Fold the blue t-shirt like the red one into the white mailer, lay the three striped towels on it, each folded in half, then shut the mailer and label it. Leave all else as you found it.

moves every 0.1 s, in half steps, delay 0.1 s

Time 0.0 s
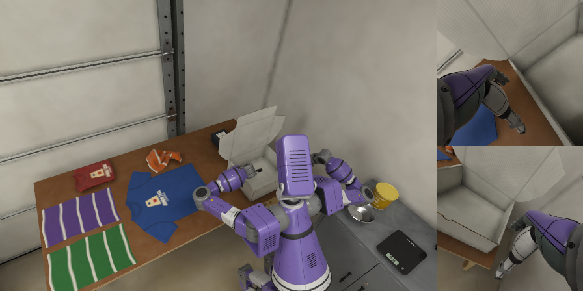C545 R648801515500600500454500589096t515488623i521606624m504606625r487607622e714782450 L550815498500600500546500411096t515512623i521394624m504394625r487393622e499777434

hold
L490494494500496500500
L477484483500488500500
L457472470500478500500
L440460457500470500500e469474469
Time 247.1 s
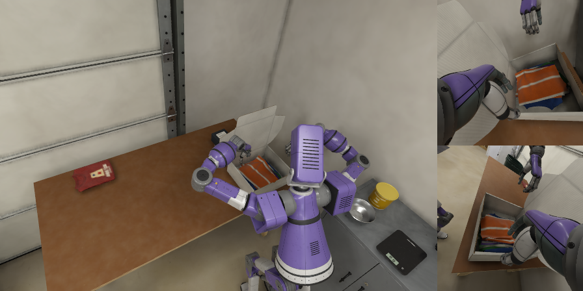C545 R640788532499600500400499492049t515515625i521579625m504579626r487580622e717762492 L555783512500600500444500417049t515485624i521421625m504421625r487421621e495743434

R508492504 L483492487
L494498496
hold
hold
R500500500 L510508510t500498500i500501500r500502500
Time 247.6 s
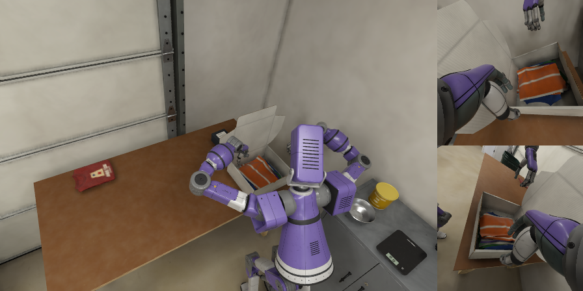C545 R641787533500600500400500494049t515515625i521579625m504579626r487580622e717762492 L553782510500600500446500416050t515486624i521421625m504420625r487420621e494743431

L521520523t501491499i500504500m500502500r500506500
L534532537500502500500t500495500i500505500m500505500r500505500
L542540546t500496500i500505500m500507500r500505500
L546546552500502500500t500498500i500504500m500505500r500505500
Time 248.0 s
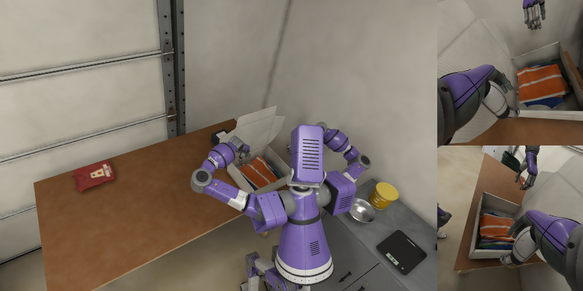C545 R641787533500600500400500494049t515515625i521579625m504579626r487580622e717762492 L558787516500600500445500417041t515480624i521425625m504423625r487425622e497744440

L548544552500502500500t500497500i500504500m500505500r500505500e531506563
L548544552i500504500m500505500r500505500e535508564
Re502494498 L548544550500502500500t500495500i500506500m500507500r500505500e538512560
L548546552t500491500i500509500m500505500r500505500e540518560
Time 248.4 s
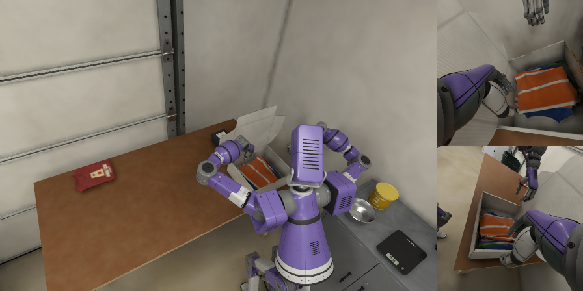C545 R641787533500600500400500494049t515515625i521579625m504579626r487580622e717761492 L568796526500600499444499417033t515477624i521430625m504430625r487431622e504746453

L548544552502502500500t500490500i500506500m500506500r500505500e542516556
L546548550502502500500t500490500i500504500m500505500r500505500
L546542550502502500500t500497500i500504500m500505500r500505500
L544550548500502500500t500497500i500504500m500505500r500505500
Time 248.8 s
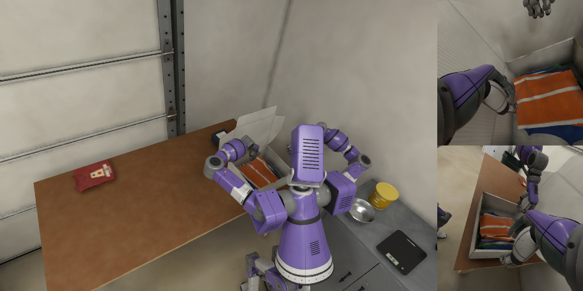C545 R641787533500600500400500494049t515515625i521579625m504579626r487580622e717761491 L578805537500600499443499418015t515467624i521437625m504437625r487437622e513750465

L538556544t500497500i500504500m500505500r500505500
L532564539i500504500m500504500
L529570533i500501500m500501500e539536530
L523572529t501488496i499508498m500504499e535536523
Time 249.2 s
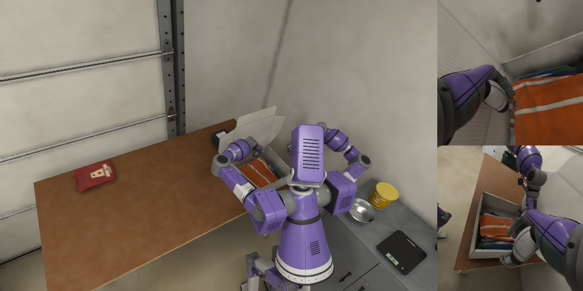C545 R641787533500600500400500494049t515515625i521579625m504579626r487580622e717761491 L586817546500600499442499419007t516464624i521442625m504443625r487442622e523758473

L517570523t500498500i500501500m500501500e531540519
L511562516t501490497i499506498m500503499e524536511
L506548506t499505502i500498501m500499501e514526505
L500524502
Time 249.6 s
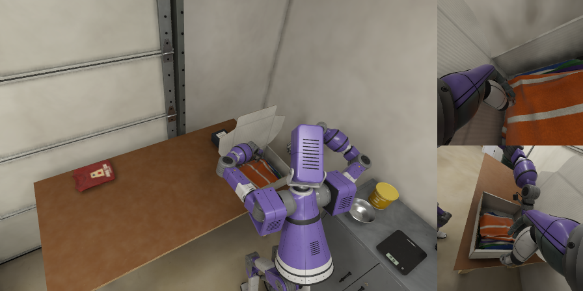C545 R641787533500600500400500494049t515515625i521579625m504579626r487580622e717761491 L589831550500600499442499419000t516457623i521446624m504445625r487443622e528765476

L500508500
hold
hold
L498502500
L496506498
